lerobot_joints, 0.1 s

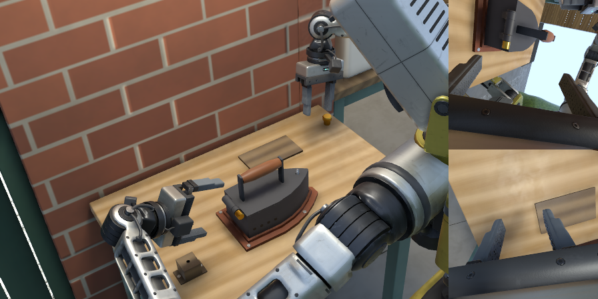R joints 94 41 -95 79 -72 86 -132, 499 -193 121, -14 22 -97, 20 96 19, 54. L joints 17 63 -9 100 -53 84 -167, 388 249 159, 0 -90 -43, -8 -43 90, 110. Torso joints 406. Base. Camera -354 738 1015, 63 -46 -62, -65 -76 -9
{"right_j1.pos": 93.6, "right_j2.pos": 40.5, "right_j3.pos": -95.3, "right_j4.pos": 78.8, "right_j5.pos": -71.7, "right_j6.pos": 86.1, "right_j7.pos": -131.8, "right_grip.pos": 50, "left_j1.pos": 16.8, "left_j2.pos": 62.7, "left_j3.pos": -8.9, "left_j4.pos": 100.3, "left_j5.pos": -52.9, "left_j6.pos": 83.8, "left_j7.pos": -166.9, "left_grip.pos": 100, "t1.pos": 406.0, "forward.pos": 0.0, "left.pos": 0.0, "turn_left.pos": 0.0}

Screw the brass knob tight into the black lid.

{"right_j1.pos": 91.3, "right_j2.pos": 40.5, "right_j3.pos": -97.4, "right_j4.pos": 73.9, "right_j5.pos": -80.5, "right_j6.pos": 84.8, "right_j7.pos": -152.7, "right_grip.pos": 50, "left_j1.pos": 16.7, "left_j2.pos": 62.7, "left_j3.pos": -8.9, "left_j4.pos": 100.2, "left_j5.pos": -52.9, "left_j6.pos": 83.9, "left_j7.pos": -167.0, "left_grip.pos": 100, "t1.pos": 406.0, "forward.pos": 0.1, "left.pos": 0.0, "turn_left.pos": 0.0}
